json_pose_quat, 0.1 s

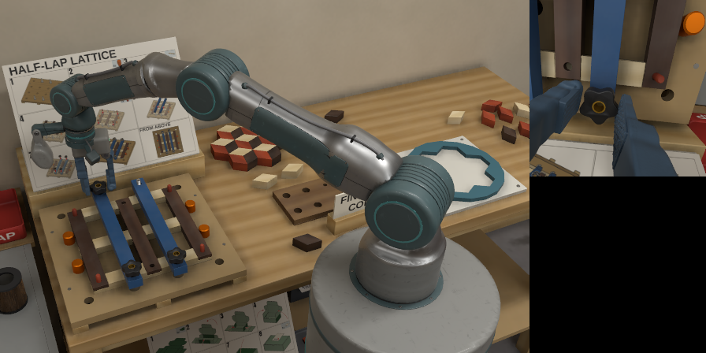R 629 451 98, 0 0 -100, 17 99 0, 40. Base. Camera -655 604 1077, 72 -34 -60, -41 -91 2
{"arm": {"position": [0.629, 0.451, 0.098], "rotation": [0.002, -0.085, -0.996, 0.000], "gripper": 0.040}, "base": [0.000, 0.000, 0.000]}

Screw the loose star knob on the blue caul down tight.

{"arm": {"position": [0.635, 0.449, 0.098], "rotation": [-0.001, -0.231, -0.973, 0.001], "gripper": 0.031}}
